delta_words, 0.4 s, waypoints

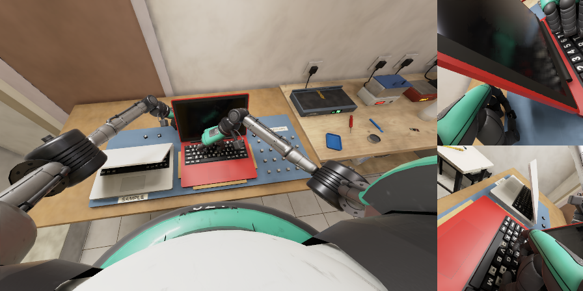R -30 577 335, 1 100 0, -99 1 -12, 26, tips 16 19 107, 16 75 107, 6 44 71, -10 40 63, -22 39 57. L -180 603 491, 0 100 0, -84 0 -54, 5, tips 18 -31 106, 19 -59 108, 7 -43 73, -10 -40 65, -21 -39 59. Base. Head -7 58. Camera 1465, 0 85 53, 100 0 0

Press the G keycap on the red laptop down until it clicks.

R right 22 up 6 tipnear 5 tipright 6 open 2t500499500i500502500m500500503r500500501l500500501 L down 1 near 1 close 5t500497498i500505498m500500496r500500496l501500497 B500500500 E500500
